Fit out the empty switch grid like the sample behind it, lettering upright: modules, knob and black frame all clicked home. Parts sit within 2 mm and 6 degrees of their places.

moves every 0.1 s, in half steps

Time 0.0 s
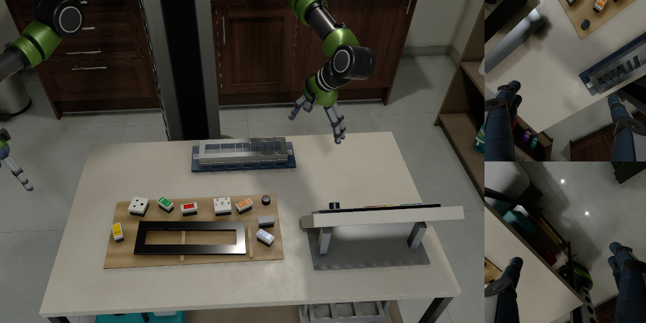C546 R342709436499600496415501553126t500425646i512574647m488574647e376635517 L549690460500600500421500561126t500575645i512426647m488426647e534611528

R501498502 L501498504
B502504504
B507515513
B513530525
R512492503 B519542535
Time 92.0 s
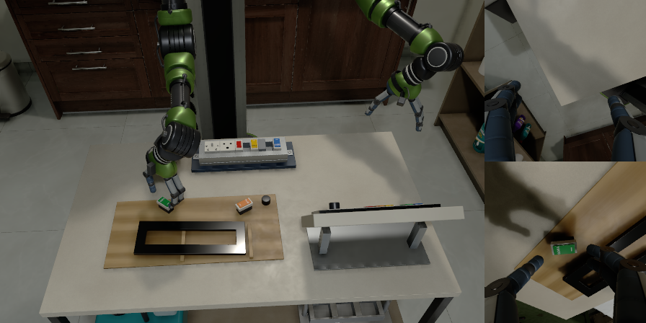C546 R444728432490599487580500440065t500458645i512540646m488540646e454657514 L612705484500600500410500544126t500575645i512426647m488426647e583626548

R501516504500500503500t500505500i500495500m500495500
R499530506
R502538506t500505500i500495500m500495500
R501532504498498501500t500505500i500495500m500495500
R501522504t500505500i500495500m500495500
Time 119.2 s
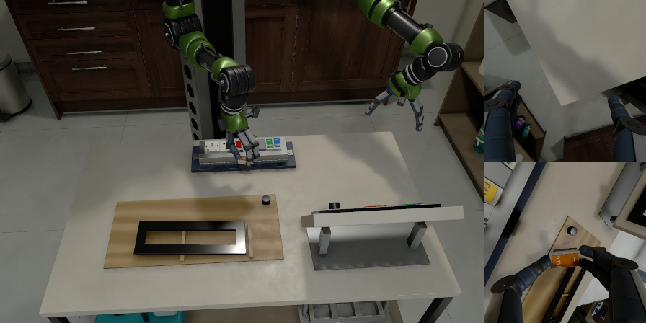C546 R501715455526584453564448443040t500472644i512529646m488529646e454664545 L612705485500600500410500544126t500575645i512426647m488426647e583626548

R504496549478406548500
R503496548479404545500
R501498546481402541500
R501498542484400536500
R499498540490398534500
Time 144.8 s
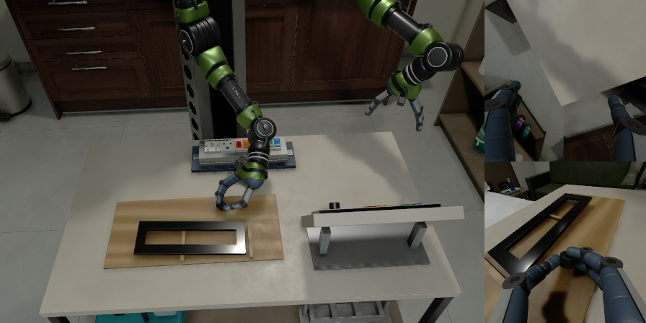C546 R485737431431550448440500580012t500486644i512510644m488519647e468660530 L612705485500600500410500544126t500575645i512426647m488426647e583626548

hold
hold
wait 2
R500498503t500505498i500500501m500490496
R501498504t500499500i500499500m500499500
Rt500498500i500502500m500501500
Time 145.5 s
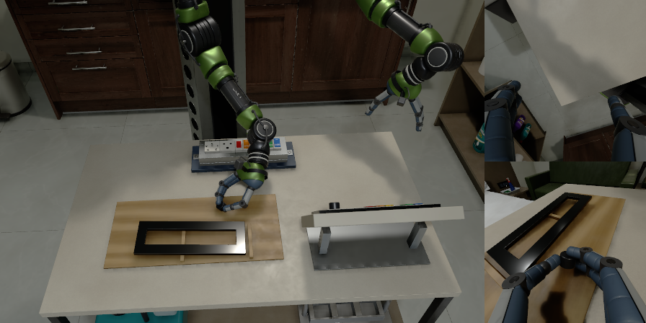C546 R486737431431550448440500580013t500485644i512510645m488520647e468660530 L612705485500600500410500544126t500575645i512426647m488426647e583626548

Rt500498500i500503500m500502500
Rt500497500i500505500m500504500
R500496503t500492501i500512501m500508500
R500492503t500489501i500515501m500508499
R502486503t500490501i500513501
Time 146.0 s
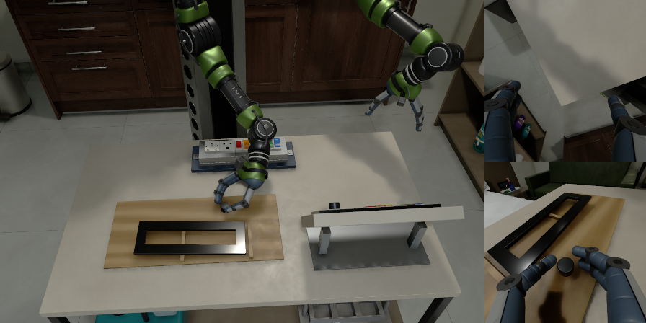C546 R486737431431550448440500580031t500476645i512521646m488527647e468660530 L612705485500600500410500544126t500575645i512426647m488426647e583626548

R504474505i500508501m500502500
R505464506
R506460508t500498500
R506462508
R505472506
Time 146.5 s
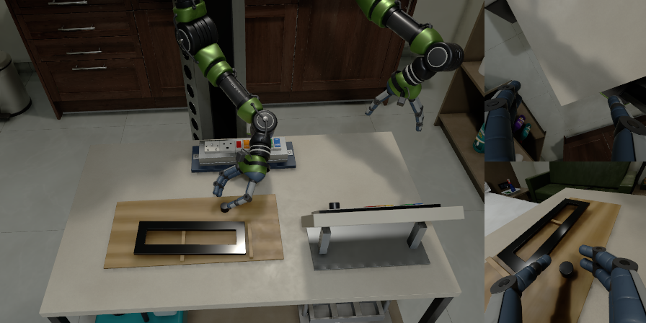C546 R487730432431550448440500580042t500470645i512529646m488530647e465662534 L612705485500600500410500544126t500575645i512426647m488426647e583626548

R505478504
hold
R500492503
hold
hold
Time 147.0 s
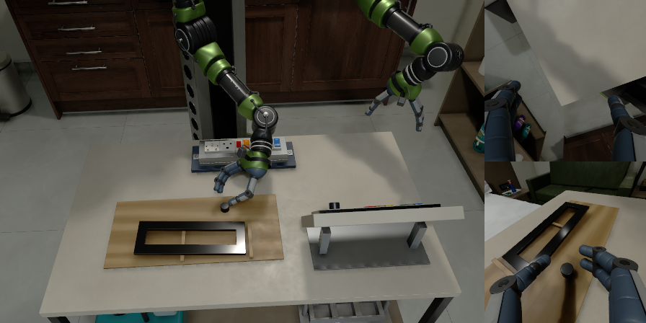C546 R488727432431550448440500580043t500469645i512529646m488530647e464662535 L612705484500600500410500544126t500575645i512426647m488426647e583626548

hold
R498488501500506490500
R498478501500512480500
R496470498501524457500
R494470495504536438500
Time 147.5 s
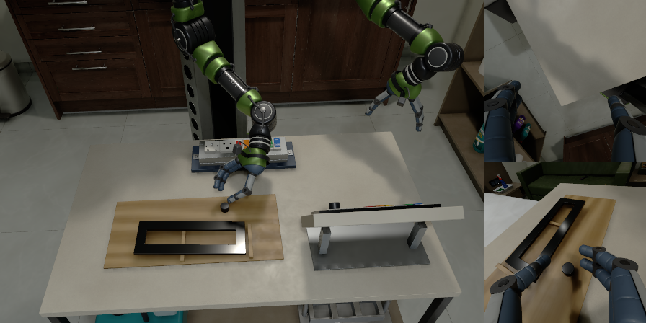C546 R487724432435561454448508585043t500469645i512529646m488530647e463662536 L612705485500600500410500544126t500575645i512426647m488426647e583626548

R490480490509546421500
R487494489516552417500
R489508491522554415500
R490514493524554418500
R492518496526548427500
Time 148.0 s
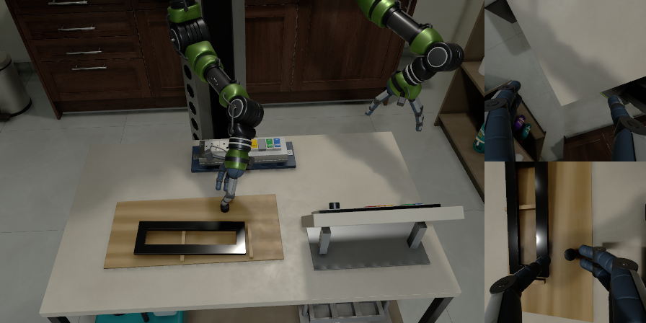C546 R486726431473595486493513599043t500469645i512529646m488530647e460662533 L612705485500600500410500544126t500575645i512426647m488426647e583626548

R493518498524542438500
R494516499519532454500
R496514501514522468500
R498512501507512482500
R498512501
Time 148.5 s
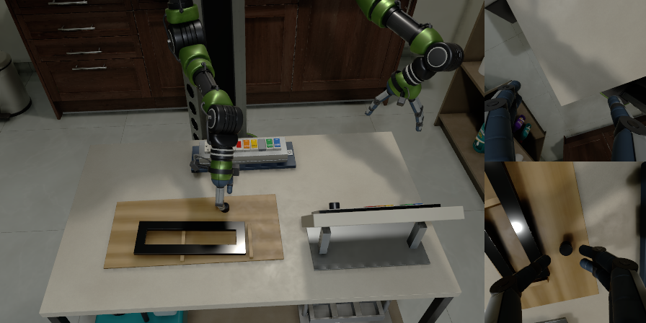C546 R486730431500600501514500599043t500469645i512529646m488530647e459661529 L612705484500600500410500544126t500575645i512426647m488426647e583626548

R501510502
R500508503
R500504503
hold
hold
hold
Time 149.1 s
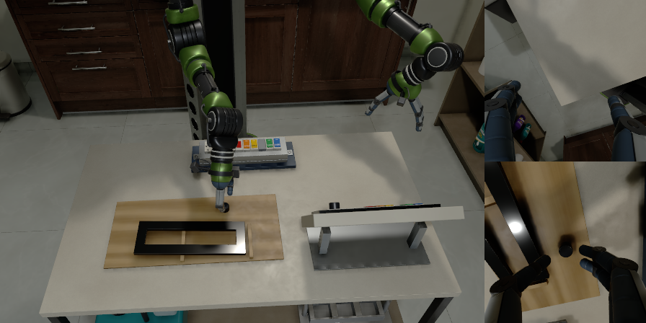C546 R486731431500600500514500599043t500469645i512529646m488530647e459661528 L612705485500600500410500544126t500575645i512426647m488426647e583626548

R498516504t500504501i500495500m500495500
R496532505
R495540504t500504500i500495500m500495500
R498534501t500505500i500495500m500495500
R498522501t500506500i500495500m500495500
